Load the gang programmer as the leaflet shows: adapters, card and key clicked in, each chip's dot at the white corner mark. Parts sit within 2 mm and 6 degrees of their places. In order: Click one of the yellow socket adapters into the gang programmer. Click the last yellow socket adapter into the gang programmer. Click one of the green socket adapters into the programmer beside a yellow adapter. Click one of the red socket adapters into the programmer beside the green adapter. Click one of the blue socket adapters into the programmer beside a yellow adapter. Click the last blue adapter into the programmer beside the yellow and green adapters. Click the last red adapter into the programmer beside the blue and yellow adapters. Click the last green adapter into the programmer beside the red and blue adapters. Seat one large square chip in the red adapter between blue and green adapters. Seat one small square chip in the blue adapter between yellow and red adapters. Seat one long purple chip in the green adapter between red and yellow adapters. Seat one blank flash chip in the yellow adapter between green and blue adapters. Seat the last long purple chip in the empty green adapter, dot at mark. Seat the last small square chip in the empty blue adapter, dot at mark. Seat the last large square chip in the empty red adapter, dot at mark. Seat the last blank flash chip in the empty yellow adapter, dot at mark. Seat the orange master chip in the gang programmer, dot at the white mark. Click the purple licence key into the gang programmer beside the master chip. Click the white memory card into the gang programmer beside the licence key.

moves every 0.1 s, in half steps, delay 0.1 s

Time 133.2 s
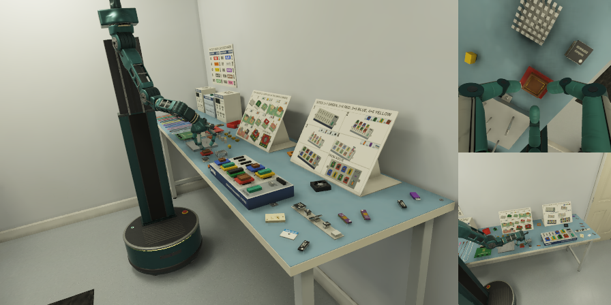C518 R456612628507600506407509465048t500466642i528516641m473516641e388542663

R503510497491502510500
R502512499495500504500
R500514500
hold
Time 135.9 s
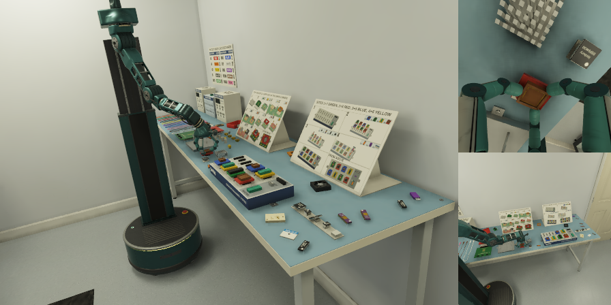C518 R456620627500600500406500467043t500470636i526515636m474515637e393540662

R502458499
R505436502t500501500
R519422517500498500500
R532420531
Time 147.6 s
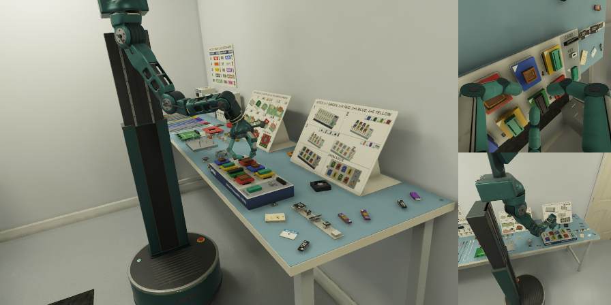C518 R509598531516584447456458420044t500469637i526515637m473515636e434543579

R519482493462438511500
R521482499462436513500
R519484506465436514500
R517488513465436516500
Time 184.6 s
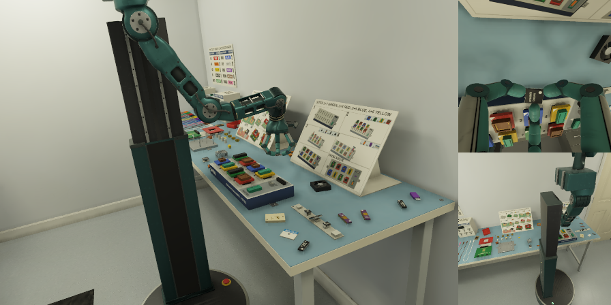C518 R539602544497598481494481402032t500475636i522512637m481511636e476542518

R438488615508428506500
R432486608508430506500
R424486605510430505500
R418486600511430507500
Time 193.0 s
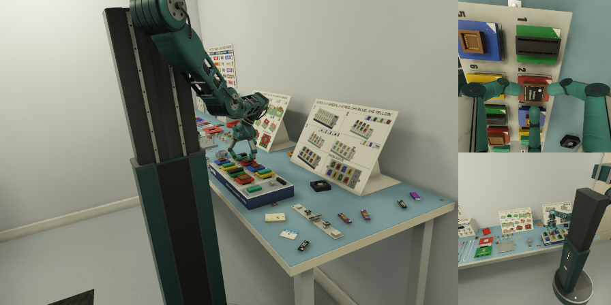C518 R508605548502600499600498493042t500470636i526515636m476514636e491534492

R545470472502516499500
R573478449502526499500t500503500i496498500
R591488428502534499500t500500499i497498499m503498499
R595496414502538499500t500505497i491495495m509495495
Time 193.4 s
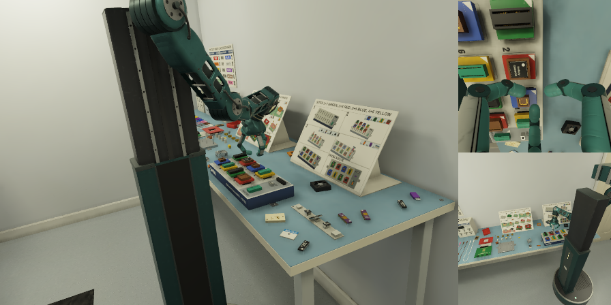C518 R520599539502600500598498478033t500476636i522513636m479512636e494537486

R591498407502538499500t500499500i498499500m501499500
R582500402504538499500t500505498i493496497m506497497
R572504397501538497500t500498502i503502503m495503503
R564506391501538497500
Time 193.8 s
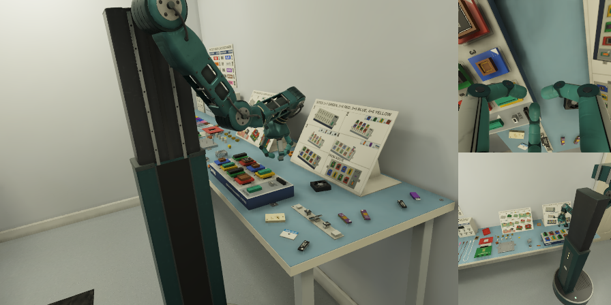C518 R539599518502600502587499451023t500478634i517510634m484509634e499541472

R557508385501538497500
R549510379499538498500
R538514379499538498500
R525518377500538500500
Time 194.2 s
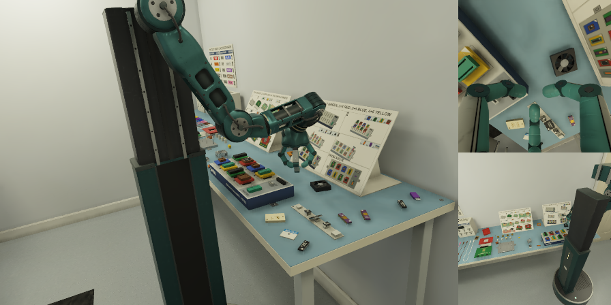C518 R551601492504600502569499428031t500476636i520512636m479512636e499545458

R514524376500538500500
R502532383498534501500
R491540395497530503500
R482544424498520505500
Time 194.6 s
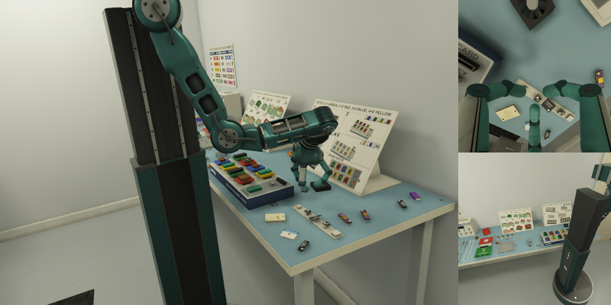C518 R552607466503600502547500412031t500476636i520512636m479512636e494549447

R477546451498510505500
R483538476497502503500
R491526493
hold
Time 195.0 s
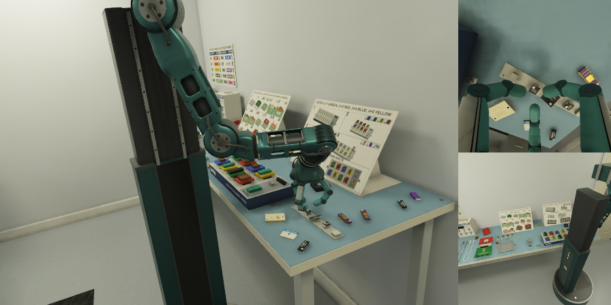C518 R548616456500600500540500409031t500476636i520512636m479512636e490550443

hold
hold
R500500500
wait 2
R501508502501502502500
R501516502501504502500
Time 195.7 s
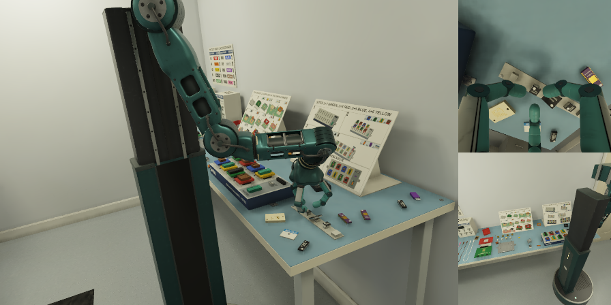C518 R548617456500600500541500409031t500476636i520512636m479512636e490550443

R500518500500506500500
R500516500500506500500
R498510501
hold
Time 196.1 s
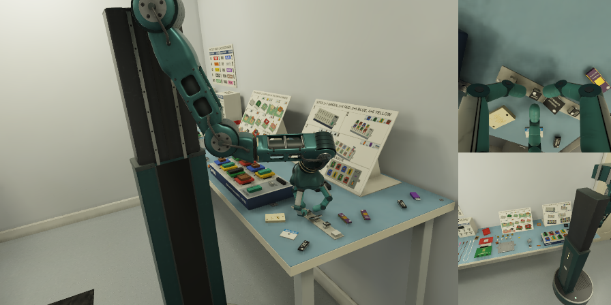C518 R548620456499600500537500407031t500476636i520512636m479512636e490550443

hold
Rt500504500i498499500m502499500
Rt500506500i496497500m507496500
Rm509495500
R500500500t500504500i496497500m504498500
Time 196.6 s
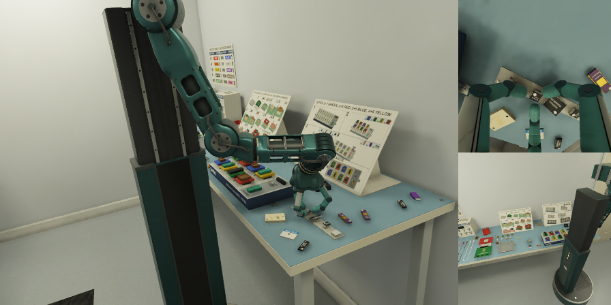C518 R548621456499600500537500407026t500479636i519511637m481511636e490550443

Rt500503500i496497500m504498500
Rt500503500i500500499m500500499
Rt500501500i499499499m501499499
Rt500500499i497498498m503498498
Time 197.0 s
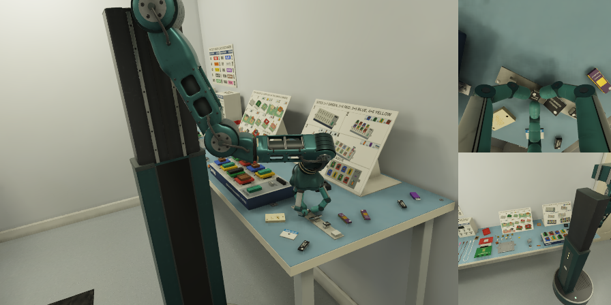C518 R548621456500600500537500407018t500484636i516509637m485508637e490550443

Rm503498498
hold
hold
hold
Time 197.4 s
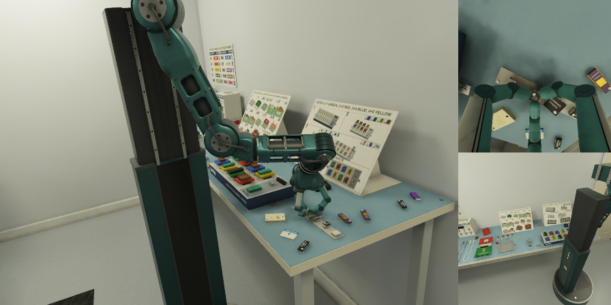C518 R548621456500600500537500407017t500484636i516509636m486508636e490550443

hold
hold
hold
hold
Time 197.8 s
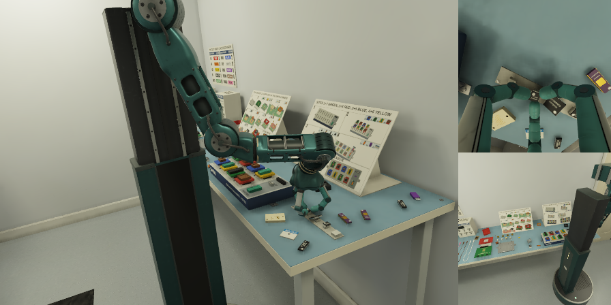C518 R548621456500600500537500407017t500484636i515509636m486508636e490550443

R500490500
R501474504
R512448515499504496500
R518428534495506493500
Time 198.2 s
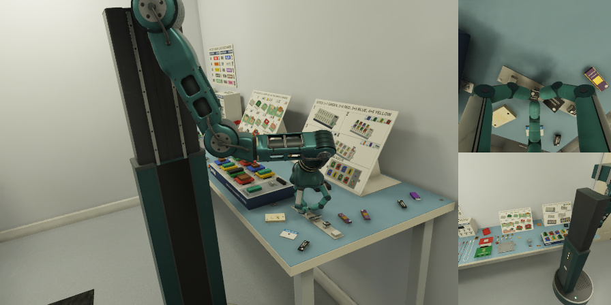C518 R548618457500600500537500407016t500483636i515509636m487508636e490550443

R510430573491506493500
R498444609489504491500
R479460628490504491500
R464474629492504490500
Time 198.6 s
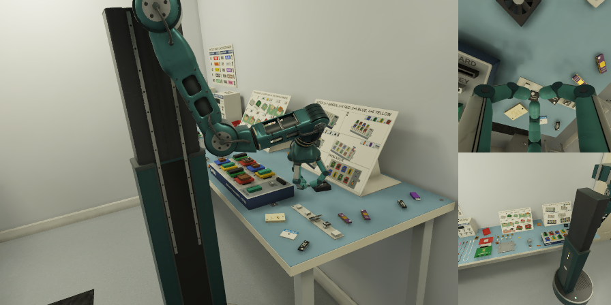C518 R551604471505600494533492406016t500483636i515509636m487508636e489550449

R451482627495502491500
R441488622497502492500
R430492615502500493500m501499500
R422498610504500494500
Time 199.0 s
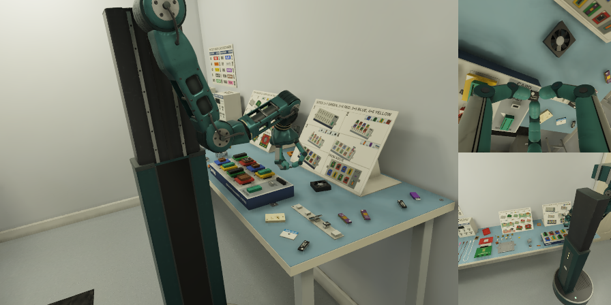C518 R541599500512599488530485406016t500483636i515509636m487508636e484551457

R415502602506498494500
R414506589507498495500i498498498
R425514571508498497500i498498498
R441522550508498497500i498498498
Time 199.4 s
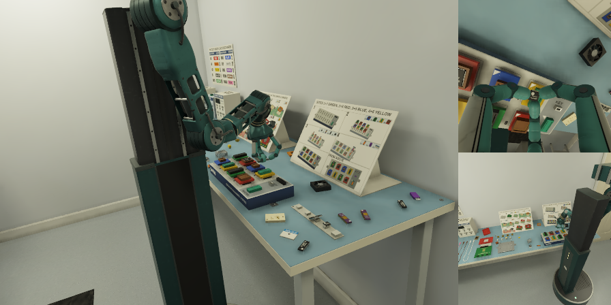C518 R524599523517598491530486406016t500483636i515509636m487508636e477551462

R466522524i498498498
R487520506i498498498
R498512501i498498498
Ri498498498
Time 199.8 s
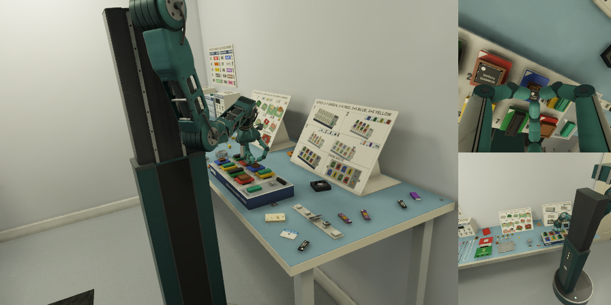C518 R515604530518598494531488405016t500483636i515509636m487508636e474552462

Ri498498498
Ri498498498m501499499
Ri498498498m501499499
Ri498498498m501499499
Ri498498498m501499499
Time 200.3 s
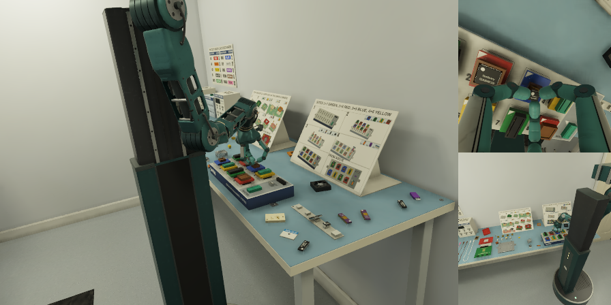C518 R515604530518598494531489405016t500483636i515509636m487508636e474552462

Ri498498499
Ri498498499
R500500500501502497500i498498499m501499500
R500500500504504494500i498498498
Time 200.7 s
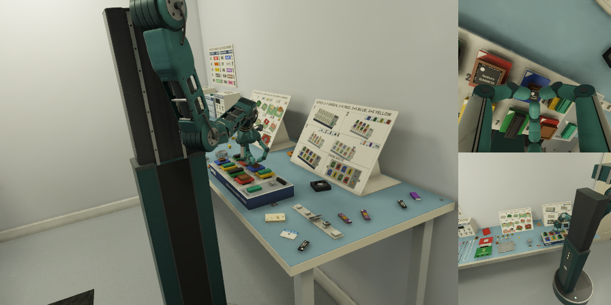C518 R515604530518598494531489405016t500483636i515509636m487508636e474552462

R500502500506508494500i498498498m501499500
R499502498506510494500i498498498
R499502498506508494500i498498498m501499499
R501502497507506495500i498498498m501499499
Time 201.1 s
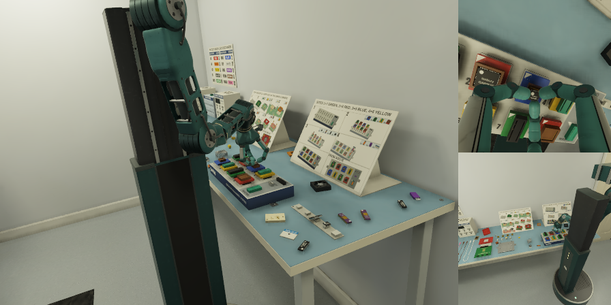C518 R515605530522598497525491404016t500483636i515509636m487508636e472553459

R502502499i498498498m501499499
R500502500i498498498m501499499
R500504500m501499499
R500504500m501499499
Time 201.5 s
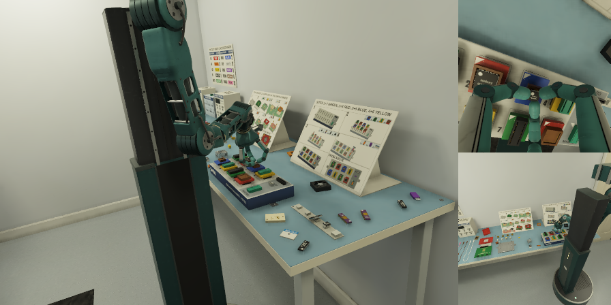C518 R515605530524597499522494403016t500483636i515509636m487508636e471553457

Ri498498499m501499500
Rt500501499i498498499m501499500
Ri499498499m501499500
Ri499498499
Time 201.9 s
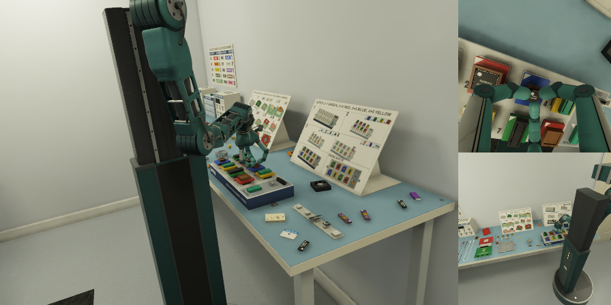C518 R515606530524597499522493403016t500483636i515509636m487508636e471553457

Rt500501500i500499500m500499500
Rt500499500i501500500m499500500
Rt500498500i501501500m499501500
Rt500497500i502501500m498501500
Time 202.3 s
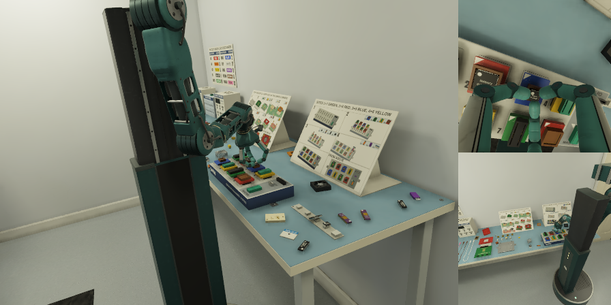C518 R515606530524597499522493403016t500483636i515509637m487508636e471553457

Rt500495500i504502500m495503500
Rm495503500
hold
Rt500499501
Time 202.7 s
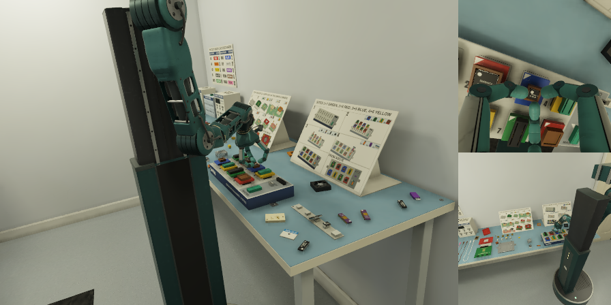C518 R516606530524597499522493403025t500479636i518511636m483510636e471553457

hold
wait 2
R500486500
R506474498500502500500
R529470486501510502500
